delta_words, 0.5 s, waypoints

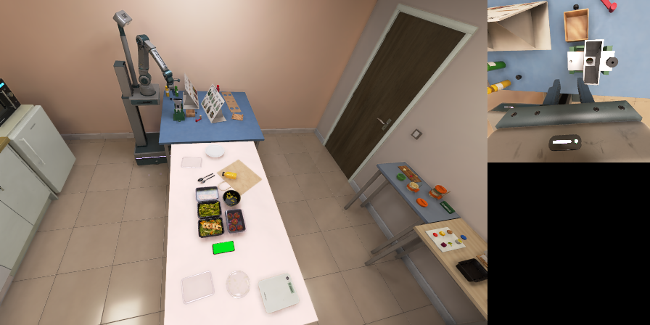R -604 1150 2042, 11 98 18, 28 14 -95, 33. Base. Camera 1430, 9 72 69, 99 -13 0

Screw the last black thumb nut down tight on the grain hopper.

R down 10 away 21 tipnear 5 ccw 33 tipright 3 B500500500
